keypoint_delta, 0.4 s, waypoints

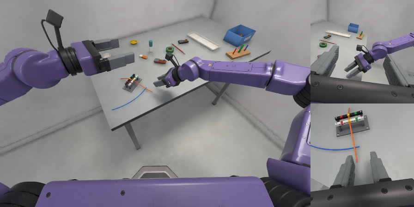R 17 452 449, -64 68 36, 50 1 87, 35. L -101 205 335, 81 13 57, 58 -5 -82, 94. Base. Camera 530, 0 83 56, 100 0 0

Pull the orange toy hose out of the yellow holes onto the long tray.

R464526498496498498494498500 L500500500500500499501500499 B500500500
